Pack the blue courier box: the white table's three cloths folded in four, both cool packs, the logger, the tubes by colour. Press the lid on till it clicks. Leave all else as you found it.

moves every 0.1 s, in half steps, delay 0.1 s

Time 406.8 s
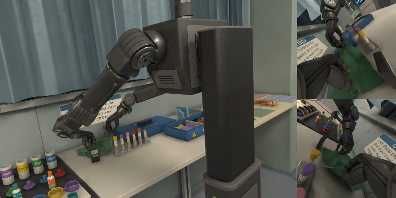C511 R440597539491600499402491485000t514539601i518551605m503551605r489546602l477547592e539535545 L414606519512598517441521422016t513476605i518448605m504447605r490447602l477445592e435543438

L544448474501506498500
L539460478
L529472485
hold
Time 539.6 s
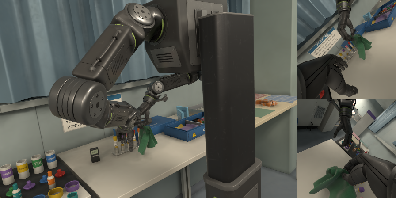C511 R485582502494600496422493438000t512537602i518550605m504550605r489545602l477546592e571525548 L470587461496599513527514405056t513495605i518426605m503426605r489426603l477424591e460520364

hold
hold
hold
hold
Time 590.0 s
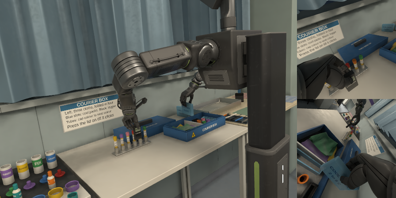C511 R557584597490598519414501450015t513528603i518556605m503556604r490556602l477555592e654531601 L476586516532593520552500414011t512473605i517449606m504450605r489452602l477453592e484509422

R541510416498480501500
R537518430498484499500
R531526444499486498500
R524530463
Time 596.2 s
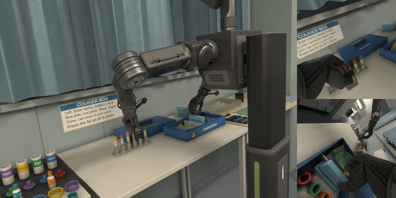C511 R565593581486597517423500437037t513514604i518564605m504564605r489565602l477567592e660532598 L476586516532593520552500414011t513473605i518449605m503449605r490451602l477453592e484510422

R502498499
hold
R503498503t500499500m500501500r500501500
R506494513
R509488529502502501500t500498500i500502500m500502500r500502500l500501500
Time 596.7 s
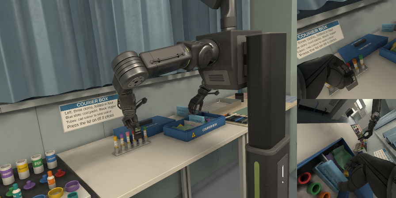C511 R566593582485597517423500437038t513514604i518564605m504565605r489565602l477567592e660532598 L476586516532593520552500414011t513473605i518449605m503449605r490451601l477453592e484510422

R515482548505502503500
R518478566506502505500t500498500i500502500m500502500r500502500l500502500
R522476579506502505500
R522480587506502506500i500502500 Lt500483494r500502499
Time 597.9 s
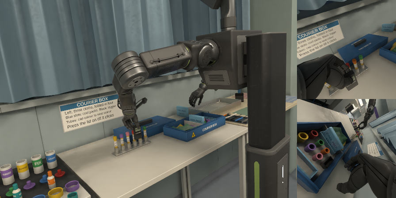C511 R574590621479594526421499438045t512510604i518568605m504568605r489568602l477570592e664525598 L476586516532593520552500414011t513473605i518449605m503449605r489450602l477453592e484510422

R497520585505500503500
R482526579
R470534574
R461540572
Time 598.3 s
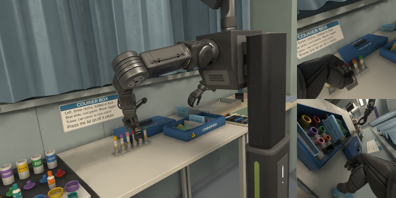C511 R572594634478594527422500438045t512510604i518568605m504569605r489568602l477571592e657530600 L476586516532593520552500414011t513473605i518449605m503449605r489450602l477453592e484510422

R455542570e409540517
R449540572t500501500i499499500m500499500r500499500l500499500e399534518
R444534576
R443528572m499500500r500498500l500497500
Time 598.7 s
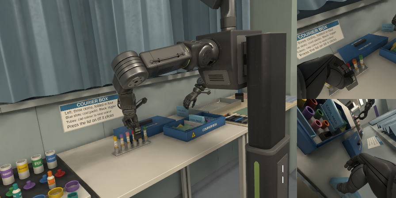C511 R565600646478594527422499438044t512511604i517567605m504568605r489568602l477570592e643536603 L476586516532593520552500414011t513473605i518449605m503449605r489450602l477453592e484510422

R450520561t501508499i500496500m500499500
R460514546t500502500i500499500r500498500
R473508529t500504500i500498500m500498500l500498500
R486504517t501513498i500493499m500495499
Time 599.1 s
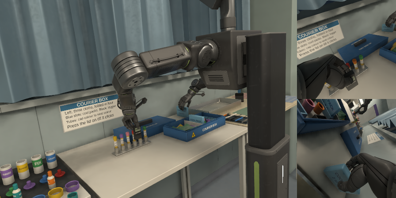C511 R557603655478593528422500438039t513515604i517565605m504567605r489566602l477568592e627538604 L475586516532593520552500414011t513473605i518449605m503449605r489450602l477453592e484509422

Rt500499500i501500500m499500500
Ri500502500m500499500
hold
hold
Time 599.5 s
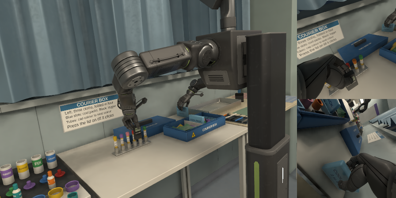C511 R557604656478593528422500438037t513515604i517565605m503565605r489566602l477567592e625538604 L476586516532593520552500414011t513473605i518449605m503449605r489450602l477453592e484509422

hold
Rt500501500m500501500r500497500l499498500
Rt500508499i500496500m500499500
Rt500501500i500499500
Rt500505499i500497500
Rt501513497i500493499m500496499r500498500l500498500
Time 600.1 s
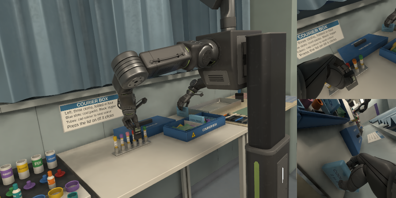C511 R557604656478593528422500438033t513518604i517563605m503564605r489563602l476565592e625538604 L476586516532593520552500414011t513473605i518449605m503449605r489450602l477453592e484509422

Rt500500501i500498501m500496501
R499498498t500505500i500497500m500498500
Rt499494502i500502501m500499501
Rt500498501i500499500r500497500l500497500
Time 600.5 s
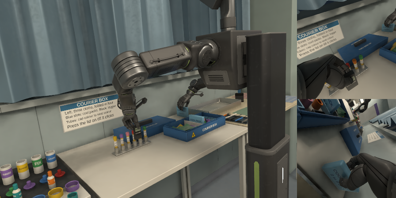C511 R556604656478593528421500438023t513524604i517559605m503561605r489561602l476563592e624538604 L476586516532593520552500414011t513473605i518449605m503449605r489450602l477453592e484509422

Rt500502500i500497500m500498500
Rt500501500i500498500
Rt500504499i500498499r500498500l500497500
Rt501511497i500494498m500497499r500496500l500496500
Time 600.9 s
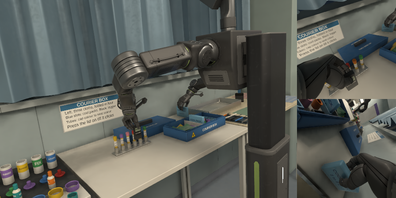C511 R556604656478593528421500438022t513523604i517557605m503559605r490558602l476560592e624538604 L476586516532593520552500414011t513473605i518449605m503449605r489450602l477453592e484509422

Rt500501500i500497500m500496500
Rt500499500i500500501m500499500r500496500l500497500
Rt501512496i500494498m500498499r500497499
Rt503525490i500488496m500495498r500496499
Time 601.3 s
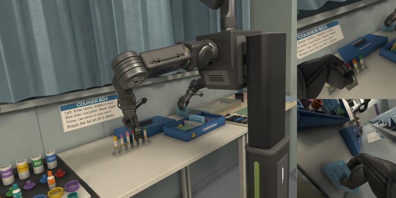C511 R556604656478593528422500438019t513525604i517556605m503556605r489555603l476556592e624538604 L476586516532593520552500414011t513473605i518449605m503449605r489450602l477453592e484509422

Rt503526489i500487495r500495498
Rt503526488i500484495m500493498r501494498l500498500
Rt502526488i499483494
Rm500493498
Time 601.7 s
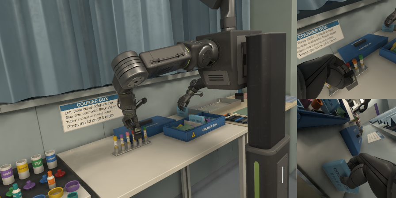C511 R556604656478593528422500438014t514528603i518556605m503555604r490554602l476554592e624538604 L476586516532593520552500414011t513473605i518449605m503449605r489450602l477453592e484509422

hold
hold
hold
hold
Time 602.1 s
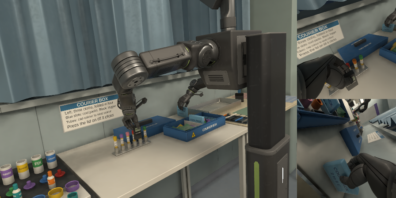C511 R556604656478593528422500438014t514528603i516556605m503555604r490553602l476553592e624538604 L476586516532593520552500414011t513473605i518449605m503449605r489450602l477453592e484509422

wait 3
R503488497
R505478494t500526488m501493497r500496499
R511464488
R518454476
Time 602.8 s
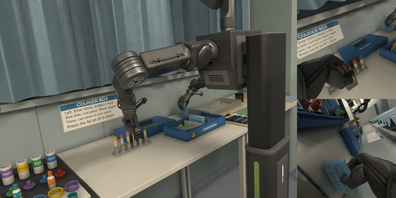C511 R557601655478593528421500438014t514528603i516556605m503555604r489553602l476553592e627537604 L476586516532593520552500414011t513473605i518449605m503449605r489450602l477453592e484509422

R529450460
R537452445
R543454435e596470494
R544456430e590466493
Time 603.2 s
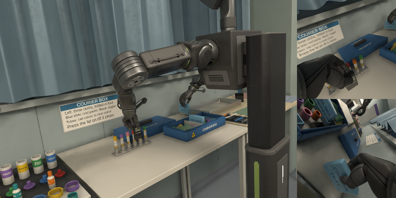C511 R561594648478593529421501438014t514528603i516556605m503555604r489553602l476553592e641534604 L476586516532593520552500414011t513473605i518449605m503449605r489450602l477453592e484509422

R543456428
R541458429498498501500
R543464428t499526488r500495499
R543470428
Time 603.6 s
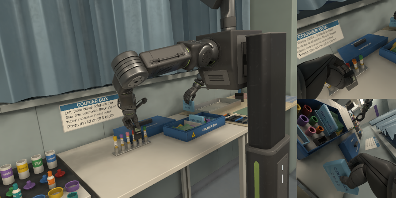C511 R568588638478593529422500438014t514528603i516556605m503555604r489553602l476553592e654528602 L476586516532593520552500414011t513473605i518449605m503449605r489450602l477453592e484509422

R545478428498498501500 Lt501482493i499511496r501502500
R547484427
R548488425t499526488r501494498
R550492424500498500500
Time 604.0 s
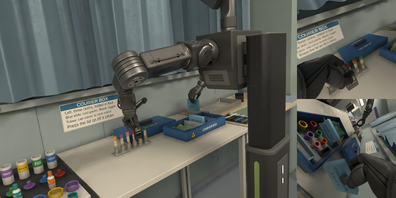C511 R575585627478593528422500437014t514528603i516556605m503555604r489553603l476553592e664523599 L476586516532593520552500414011t513473604i518449606m503449605r490450602l477453592e484509422

R550494424
R552498423500498500500
R554500423498498501500
R556502422
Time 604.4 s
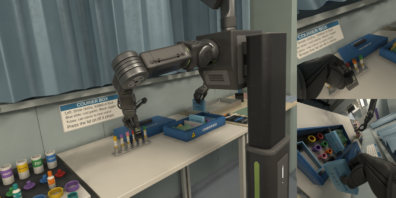C511 R582585615477593528422500437014t514528603i516555605m503554604r489553603l476553592e673516595 L476586516532593520552500414011t513473604i518449606m503449605r490450602l477453592e484510422

R554502425499498502500
R552506430
R544514438t498526488
R537522449498498501500
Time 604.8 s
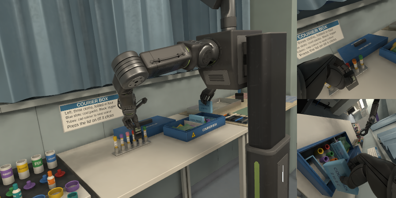C511 R590586604476593528423499436014t513528603i516555605m503555604r489553603l476553592e679509591 L476586516532593520552500414011t513473604i518449606m503449605r490450602l477453592e484510422

R527528465
R520530475
R510522486498500501500
R506512492
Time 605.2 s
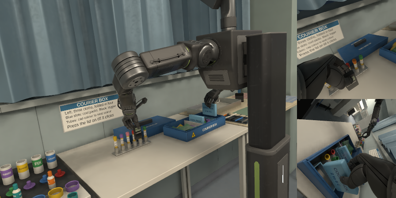C511 R594590600476593527423499436014t513528603i516555605m503554604r489553603l476553592e680508590 L476586516532593520552500414011t513473604i518449606m503449605r490450602l477453592e483510422

Lt501483494r500504498
hold
hold
Lr500502499
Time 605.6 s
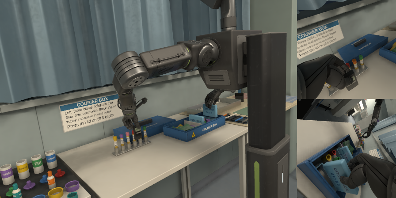C511 R594591599476593526423498436014t513528603i516555605m503554604r489553603l476553592e680508590 L476586516532593520552500414011t513473604i518449606m503449605r490451602l477453592e483510422

hold
R502500499502494499500
R502500501504490501500
R502504501506486500500
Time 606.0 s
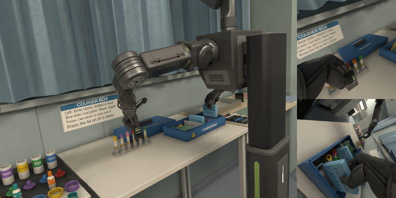C511 R594591599475593527425499434014t513528603i516555605m503554604r489553603l476553592e680508590 L476586516532593520552500414011t513473604i518449606m503449605r490450602l477453592e484510422

R502508501508488500500
R502512499506490498500
R502514499
R501514498
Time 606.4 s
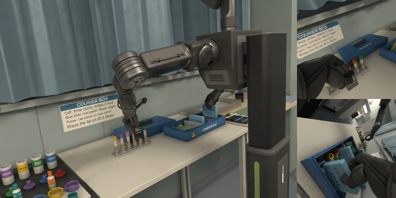C511 R594593600474592528428501430014t513528603i516555605m503554604r489553603l476553592e679510590 L476586516532593520552500414011t513473604i518449606m503449605r490450602l477453592e484510422

R501514498t497526488i501483494
R501514498
R502514499
R501498498i499485495
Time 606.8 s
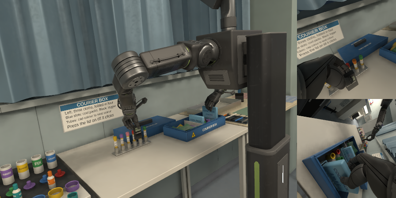C511 R594595600474592528429501430014t512528604i518555605m503554604r489553603l476553592e679511591 L476586516532593520552500414011t513473604i518449606m503449605r490450602l477453592e483510422

R502496499
hold
hold
hold
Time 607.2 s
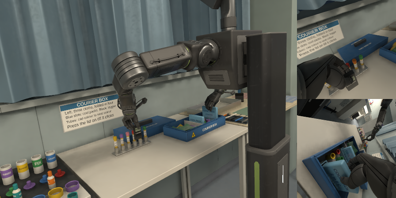C511 R594595600474593528429502430014t511528604i518555605m503555604r489554603l476553592e679511590 L476586516532593520552500414011t513473604i518449606m503449605r490450602l477453592e483510422

Rt500526488r501493497
hold
R499498498500502500500
R499498498500504500500
R499498496500506500500
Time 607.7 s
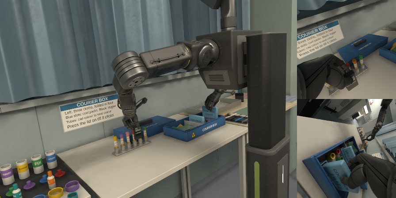C511 R594595600475593528428502430014t512528604i518555605m503555604r489554602l476553592e679511591 L476586516532593520552500414011t513473604i518449606m503449605r490450602l477453592e484510422

R499496496500506500500
R501500496
R501506498
R501512498
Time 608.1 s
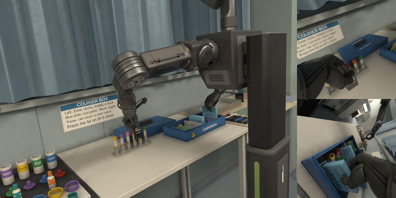C511 R594595599476593529427502432014t512528604i518555605m503554604r489554602l476553592e679511590 L476586516532593520552500414011t513473604i518449606m503449605r490450602l477453592e484510422

R502514499
R502498499t501527488r501494498
R502496499
hold
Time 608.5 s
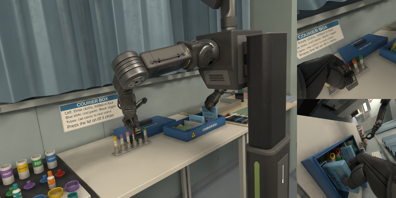C511 R594595599475593529426502432014t511527604i517554605m504554604r490554602l476553592e679511590 L476586515532593520552500414011t513473604i518449606m503449605r490450602l477453592e483510422

hold
Rt502527487
hold
R501498498501502502500
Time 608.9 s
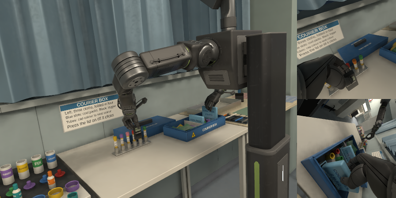C511 R594595600476593529426502432014t511527604i518554605m504554604r490554602l476553592e679511590 L476586516532593520552500414011t513473604i518449606m503449605r490450602l477453592e484510422

R501496498501506502500
R501494498502508501500
R501494498502508501500
R503494495502508501500
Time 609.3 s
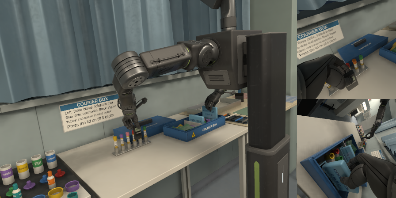C511 R594594600476592530425502434014t512527604i518554605m504554604r490554602l476553592e679510590 L476586516532593520552500414011t513473604i518449606m503449605r490450602l477453592e484510422

R503496495505506503500t503527487
R505498494505504503500
R505500494506502505500
R505504494
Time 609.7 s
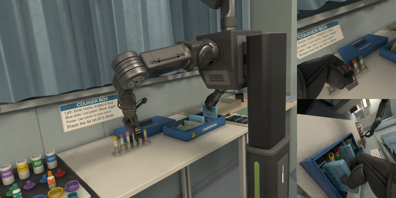C511 R594594599476591533422502437014t513528604i518555605m504554604r490553602l476553592e680509590 L476586516532593520552500414011t513473604i518449606m503449605r490450602l477453592e484510422

R503508497
R501512498
R501498498
R503496497
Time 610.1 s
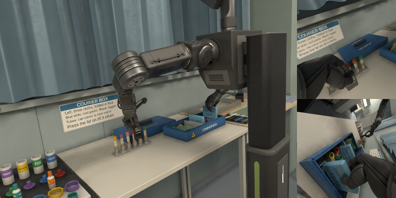C511 R594595599475591534422502437014t512528603i517555605m504554604r490553602l476553592e680509590 L476586516532593520552500414011t513473604i518449606m503449605r490450602l477453592e484510422

hold
hold
hold
hold
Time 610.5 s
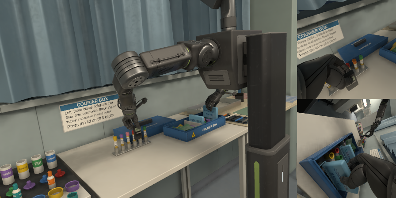C511 R594594599475591534422502437014t513528604i518555605m504554604r490553602l476553592e680509590 L476586516532593520552500414011t513473604i518449606m503449605r490450602l477453592e484510422

R501498498
R503496497
R503494497
R502494499502498499500
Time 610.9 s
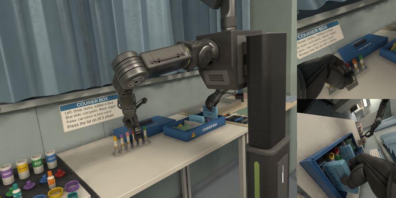C511 R595594599475591534422502437014t513528604i518555605m504554604r490553602l476553592e680509590 L476586516532593520552500414011t513473604i518449606m503449605r490450602l477453592e483510422

R500496500502496499500
R500496500504494499500
R500498500504494499500
hold
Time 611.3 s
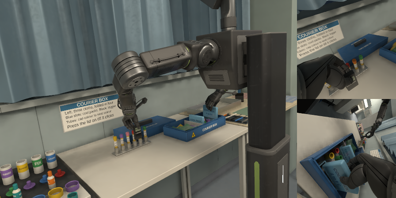C511 R594594599475590534424503435014t513528604i518555605m504554604r490553602l476553592e680509590 L476586516532593520552500414011t513473604i518449606m503449605r490450602l477453592e484510422

hold
hold
hold
R502498499499498502500
R502498501499496502500
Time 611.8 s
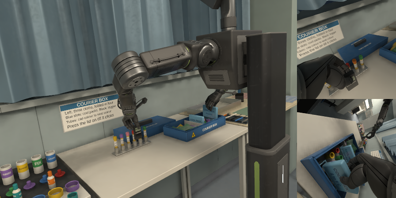C511 R594594599474590534425504434014t513528604i518555605m504554604r490553602l476553592e680509590 L476586516532593520552500414011t513473604i518449606m503449605r490450602l477453592e484510422

R502502501
R502506501498496501500
R502510499
R502512499
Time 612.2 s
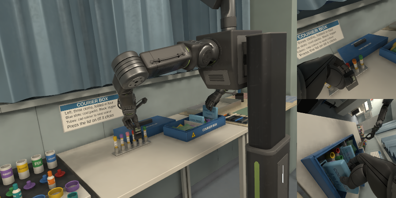C511 R594595599473590533426502433014t513528604i518555605m504554604r490553602l476553592e680509590 L476586516532593520552500414011t513473604i518449606m503449605r490450602l477453592e483510422

R502514499
R500514500498500499500
R498514501497500497500
R499514502496500495500t502527488i499484494r500496499
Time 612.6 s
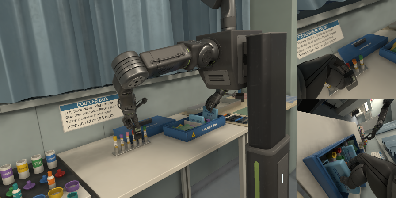C511 R594597599473591532426502432014t513528603i518555605m504554604r490553602l476553592e679511590 L476586516532593520552500414011t513473604i518449606m503449605r490450602l477453592e483510422

R499514502494500495500
R499514502494500495500
R499516502
R502498499500500500500
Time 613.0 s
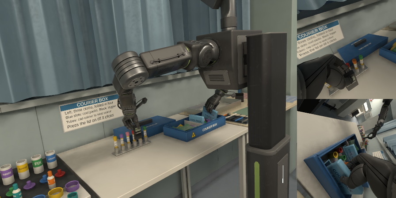C511 R594599600475592530426502432014t513528604i516555605m504554604r490553602l476553592e678514591 L476586516532593520552500414011t513473604i518449606m503449605r490450602l477453592e483510422

R502494499500500500500
hold
hold
hold
